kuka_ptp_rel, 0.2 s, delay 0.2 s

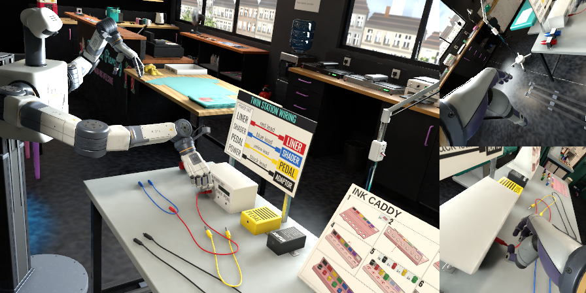R joints 83 24 -87 70 48 -81 106, 728 -165 55, 15 18 -97, 63 -78 -5, 12, tips 17 28 106, 18 66 108, 7 44 70, -10 40 62, -22 40 56. L joints 97 98 -40 135 107 -101 41, 300 360 322, 0 0 -100, -100 0 0, 96, tips 15 12 123, 21 -106 124, 4 -106 125, -13 -107 122, -28 -104 102. Torso joints 681. Base. Camera 805 -1512 726, -2 94 -35, 99 6 11

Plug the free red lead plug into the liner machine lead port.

R: PTP_REL {A1 -0.01, A2 4.34, A3 -0.48, A4 3.06, A5 2.01, A6 5.82, A7 -7.67}
R: GRIP(10.7)
R: SET_ring({ring_x 0.0, ring_y -0.1, ring_z 1.2})
R: SET_little({little_x -0.2, little_y -0.1, little_z 1.2})
L: PTP_REL {A1 -0.03, A2 0.24, A3 -0.14, A4 0.21, A5 -0.01, A6 0.26, A7 -0.02}
SET_torso({t1 1.3})
